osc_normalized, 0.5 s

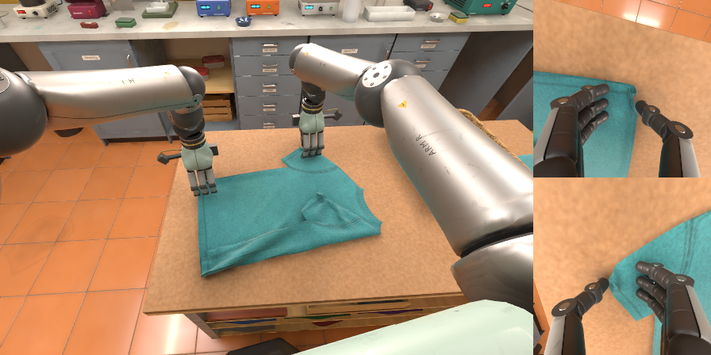R 695 -293 20, -6 -1 -100, -100 1 6, 39, tips 0 -28 145, 23 28 147, 0 28 146, -23 28 147. L 611 49 30, -8 0 -100, 100 -1 -8, 38, tips 0 29 145, 23 -27 147, 0 -27 147, -23 -27 147. Base. Camera 131 -19 588, 63 -15 -76, -23 -97 0

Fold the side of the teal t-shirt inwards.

[0.000, 0.000, 0.000, 0.000, 0.000, 0.000, 0.34, 0.000, -0.006, -0.005, 0.000, 0.000, 0.000, 0.000, 0.000, 0.000, 0.000, 0.000, 0.000, -0.001, 0.004, -0.076, 0.000, 0.000, 0.000, 0.39, 0.000, 0.000, 0.000, 0.000, 0.000, 0.000, 0.000, 0.000, 0.000, 0.000, 0.000, 0.000, 0.000, 0.000, 0.000]
